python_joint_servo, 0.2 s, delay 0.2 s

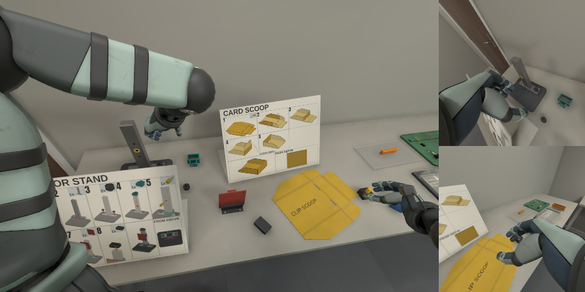R joints 119 72 57 124 37 30 2, 536 -253 231, 41 58 -71, 80 -60 -2, 34, tips 13 16 105, 20 62 105, 5 62 105, -8 34 55. L joints 154 20 34 115 79 -20 80, 462 305 328, 36 -1 -93, 15 -99 6, 44, tips 13 -11 104, 18 -68 105, 4 -68 105, -10 -69 103. Torso joints 738. Base. Head 21 46. Camera 129 28 693, 65 25 -72, 36 -93 0
right.servo_j([2.082, 1.258, 1.001, 2.166, 0.651, 0.531, 0.033])
right.gripper.move(0.034)
right.move_thumb(0.013, 0.016, 0.105)
right.move_index(0.020, 0.062, 0.105)
right.move_middle(0.005, 0.062, 0.105)
right.move_ring(-0.008, 0.034, 0.055)
left.servo_j([2.695, 0.342, 0.592, 2.013, 1.387, -0.353, 1.392])
left.gripper.move(0.044)
left.move_thumb(0.013, -0.011, 0.104)
left.move_index(0.018, -0.068, 0.105)
left.move_middle(0.004, -0.068, 0.105)
left.move_ring(-0.010, -0.069, 0.103)
torso.move(0.738)
base.move(0.000, 0.000, 0.000)
head.move(0.364, 0.797)

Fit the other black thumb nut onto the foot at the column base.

right.move_thumb(0.013, 0.015, 0.105)
right.move_middle(0.005, 0.063, 0.105)
left.gripper.move(0.049)
left.move_thumb(0.013, -0.007, 0.105)
left.move_index(0.018, -0.073, 0.106)
left.move_middle(0.004, -0.071, 0.105)
left.move_ring(-0.010, -0.064, 0.101)
head.move(0.408, 0.798)
